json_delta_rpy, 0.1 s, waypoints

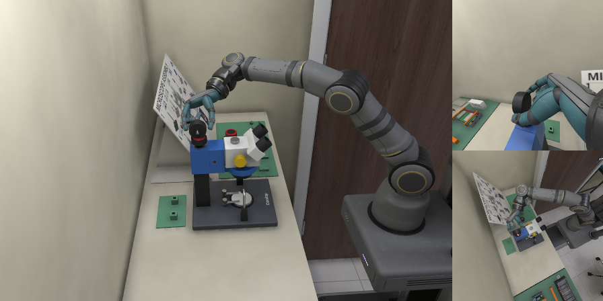R 589 -89 1089, 1 86 -51, 100 -1 0, 31, tips 13 9 105, 13 70 106, 5 36 62. Base. Camera 559 764 1597, -4 -82 -57, -100 6 -2

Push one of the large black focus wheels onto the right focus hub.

{"arm": {"position": {"x": 0.0, "y": -0.7, "z": -1.6}, "rotation": {"roll": 0.5, "pitch": 0.1, "yaw": 0.0}, "thumb": {"thumb_x": 0.3, "thumb_y": 2.8, "thumb_z": 0.2}, "index": {"index_x": 0.1, "index_y": -1.0, "index_z": -0.3}, "middle": {"middle_x": 0.0, "middle_y": 0.3, "middle_z": 0.2}}, "base": {"forward": -0.9, "left": 0.0, "turn_left": 0.0}}
